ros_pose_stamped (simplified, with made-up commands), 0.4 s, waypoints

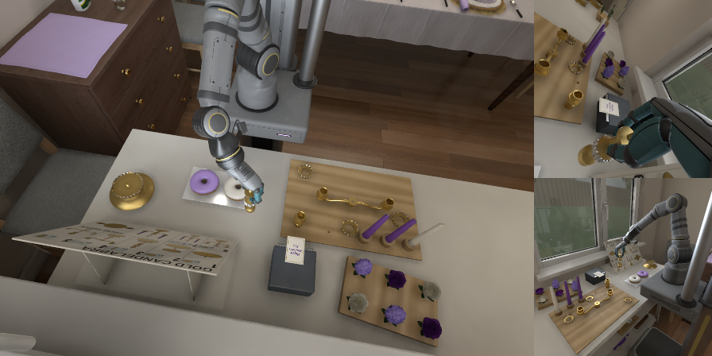R 459 52 985, 1 1 -100, 58 81 1, 10, tips 13 27 104, 17 49 105, 3 50 105. Base. Camera 775 108 1597, -52 -3 -86, -15 99 5
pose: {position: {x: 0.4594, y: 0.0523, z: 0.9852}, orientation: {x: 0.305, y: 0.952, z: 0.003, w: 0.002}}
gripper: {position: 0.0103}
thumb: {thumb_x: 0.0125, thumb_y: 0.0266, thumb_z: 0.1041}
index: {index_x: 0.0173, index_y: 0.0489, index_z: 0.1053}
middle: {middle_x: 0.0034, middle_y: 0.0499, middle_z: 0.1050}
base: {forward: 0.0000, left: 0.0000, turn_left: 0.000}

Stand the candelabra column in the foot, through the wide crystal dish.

pose: {position: {x: 0.4512, y: -0.1034, z: 0.9887}, orientation: {x: 0.277, y: 0.961, z: 0.002, w: 0.001}}
gripper: {position: 0.0000}
thumb: {thumb_x: 0.0143, thumb_y: 0.0432, thumb_z: 0.0982}
index: {index_x: 0.0167, index_y: 0.0371, index_z: 0.1005}
middle: {middle_x: 0.0033, middle_y: 0.0444, middle_z: 0.1029}
base: {forward: -0.0001, left: 0.0000, turn_left: 0.000}
